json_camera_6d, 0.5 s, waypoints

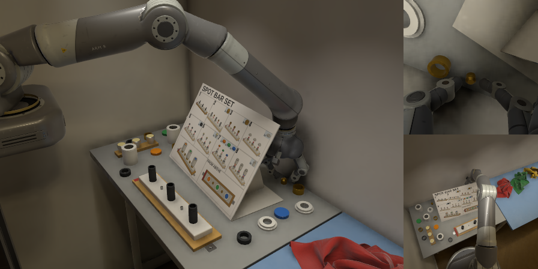R 267 131 1139, 13 79 60, -86 -21 46, 30, tips 0 -28 176, 30 123 159, 0 25 178, -30 123 159. Camera 664, -2 -90 -45
{"arm": {"position": [0.267, 0.131, 1.139], "rotation": [-0.493, 0.580, -0.649, -0.861, -0.214, 0.462], "gripper": 0.030, "thumb": [0.000, -0.028, 0.176], "index": [0.030, 0.123, 0.159], "middle": [0.000, 0.025, 0.178], "ring": [-0.030, 0.123, 0.159]}}

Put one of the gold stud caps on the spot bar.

{"arm": {"position": [0.267, 0.143, 1.145], "rotation": [-0.493, 0.581, -0.648, -0.860, -0.214, 0.462], "gripper": 0.030, "thumb": [0.000, -0.028, 0.176], "index": [0.030, 0.124, 0.158], "middle": [0.000, 0.025, 0.178], "ring": [-0.030, 0.124, 0.157]}}
